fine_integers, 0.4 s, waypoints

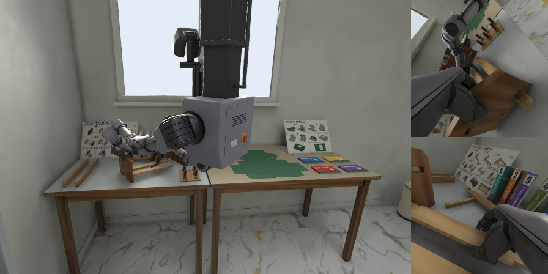R 649 -217 821, 14 33 -93, 96 -27 5, 34, tips 15 22 124, 23 72 125, 5 71 125, -12 43 55, -28 40 50. L 676 -13 911, 37 -10 -92, 39 92 6, 12, tips 15 -29 124, 21 -57 125, 5 -55 125, -11 -53 122, -29 -51 109. Base. Camera -451 766 1438, 54 -79 -28, -82 -57 2
64894,-21691,82125,-23248,-17761,-4754,3398,1484,2247,12403,2269,7159,12536,500,7131,12456,-1176,4261,5539,-2776,4019,5035,67635,-1284,91111,5671,26852,-313,1191,1469,-2895,12445,2128,-5654,12494,500,-5519,12537,-1130,-5312,12165,-2895,-5121,10881,0,0,0

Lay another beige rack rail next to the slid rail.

65097,-20578,82125,-23249,-17734,-4774,1909,1859,5437,11379,2175,5514,12117,500,5601,11957,-1165,4265,5531,-2735,3946,5083,67470,-1208,90402,5697,26923,-325,0,1708,-6205,11092,1934,-3849,11669,500,-4796,12211,-1130,-4897,11917,-3038,-5040,10857,-1,-5,-1
